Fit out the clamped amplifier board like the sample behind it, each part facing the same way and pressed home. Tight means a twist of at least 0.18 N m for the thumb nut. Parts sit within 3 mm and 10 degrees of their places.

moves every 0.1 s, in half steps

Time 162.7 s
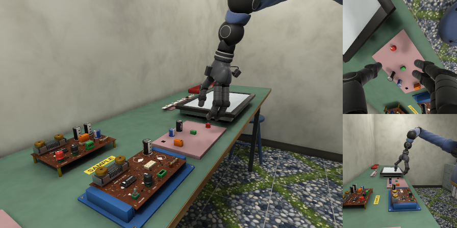C518 R536549425484598510525514404076t500444677i515544678m485542678e639431464

R515512580476524463500t500509500i500488500m500488500e488520507
R508510551483516475500t500511500i500488500m500488500e481516504
R504506523492508486500t500512500i500487500m500488500
Rt500512500i500487500m500489500
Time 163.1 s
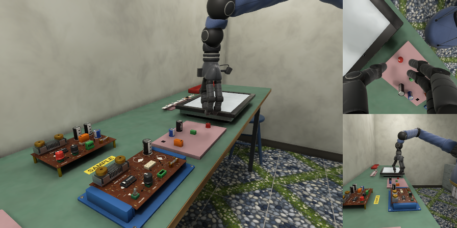C518 R538552435500600499517499401049t500457677i515529678m485528678e638433465

Rt500512500i500494500m500495500
Rt500513500i500495500m500496500
Rt500513500
Rt500504499i500495499m500495499
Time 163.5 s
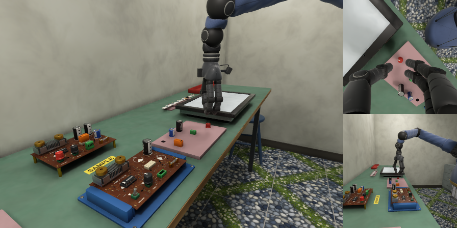C518 R538552435500600499517499401028t500472677i515523678m485523678e637433465

R499498498t500512495i500488496m500489496
Rt500505499i500497499m500497499
Rt500512497i500494498m500494498
Rt500498502i500507502m500506502
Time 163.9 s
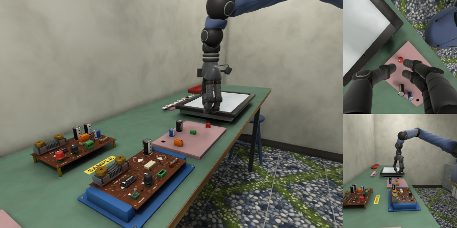C518 R538552435500600499517500401012t500481674i515516676m485516676e637433465

Rt500496502m500506502
hold
R499506498502502499500
R501520497502504499500
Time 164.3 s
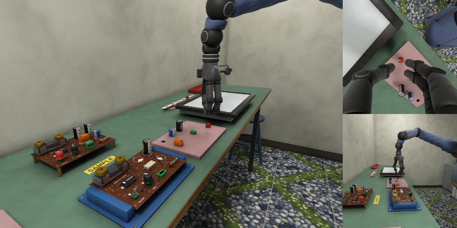C518 R538553435500600500516500401023t500476676i515522678m485522678e637434465

R500534496502506499500
R501544497
R501546497
R501540497
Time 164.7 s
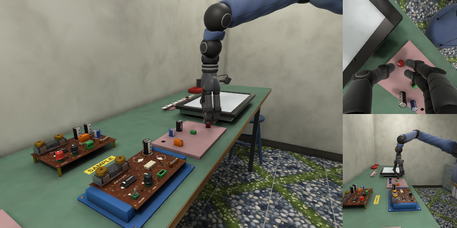C518 R538562435501600500514500401024t500476676i515522678m485522678e634439466

R501530497e498518508
R501520497e499512505
R501510497e500510504
Re502508503
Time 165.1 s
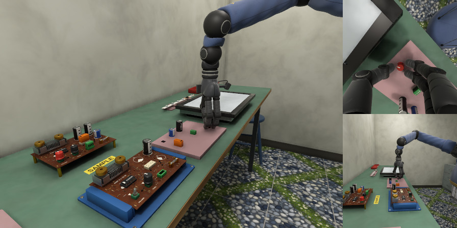C518 R538567435501600500514500401024t500476676i515523678m485522678e633441467

hold
Rt500504500i500496500m500496500
Rt500505500i500495500m500495500
Ri500495500m500495500
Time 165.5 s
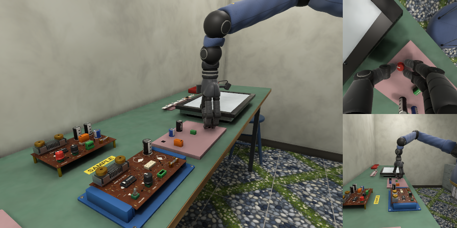C518 R538567435500600500514500401017t500480676i515519678m485519678e633441467

Rt500505500i500495500m500495500
Rt500505500i500495500m500495500
Rt500505500i500495500m500495500
Rt500500501i500499500m500495500
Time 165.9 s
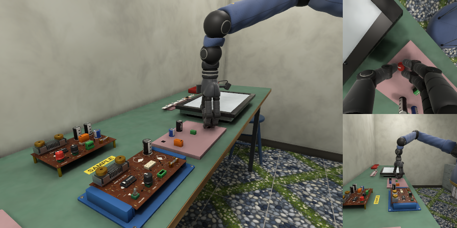C518 R538567435500600500514500401008t500484677i515515679m485514678e633441467

Rt500499500m500494500
Rm500494499
Rt500503499i500498499m500498499
Rt500508498i500495499m500496498
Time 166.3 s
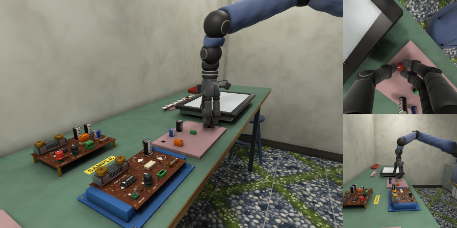C518 R538567435500600500514500401008t500482677i515515678m485512679e633441467

Rt500512496i500492498m500493497
Rt500513495i500490497m500490496
R498488497t500509496i500493497m500493497
R498476497
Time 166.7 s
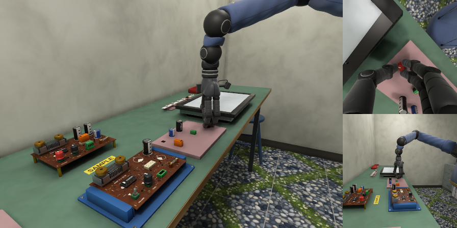C518 R538565435501600500514500401005t500485677i515514678m485511678e633441467

R501466497t500508497
R501466497
R501478497
R499490498
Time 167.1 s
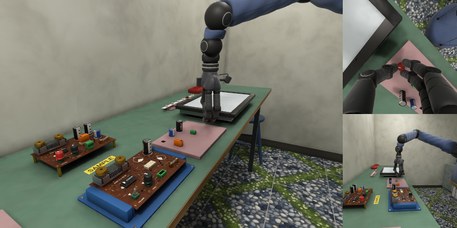C518 R538560435500600500514500401005t500485677i515514678m485511678e634438466

hold
hold
R487488471500490500500e481490492
R471480440500482500500e459482483
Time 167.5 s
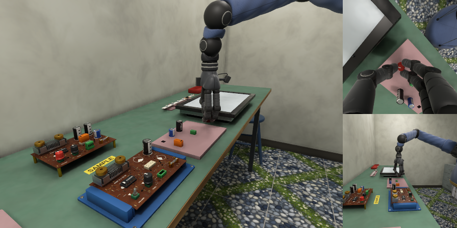C518 R536559432500600500518500402005t500485677i515514678m485511678e633437466

R453476409500472500500e432478473
R442480392499466498500e417480466
R439482383499462498500e405480459
R438484381499462498500e406482456
